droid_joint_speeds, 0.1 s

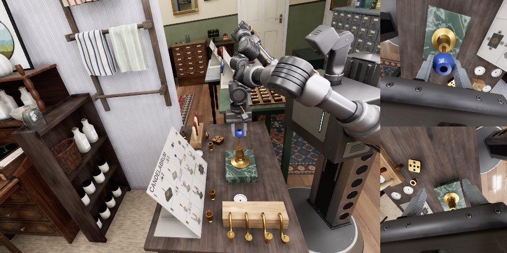R joints 152 41 -115 138 -67 44 120, 340 -260 282, 0 0 -100, -91 42 0, 76. L joints 129 -10 -104 93 -67 37 87, 427 -73 223, 0 1 -100, 95 -32 0, 40. Torso joints 580. Base. Camera 728 692 780, -9 -85 -51, -97 19 -15

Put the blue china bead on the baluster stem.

[0.00, 0.01, 0.00, 0.01, 0.00, 0.00, 0.00, 0.31, -0.14, -0.02, -0.04, 0.06, 0.04, -0.17, 0.07, 0.71, 0.000, 0.000, 0.000, 0.00]
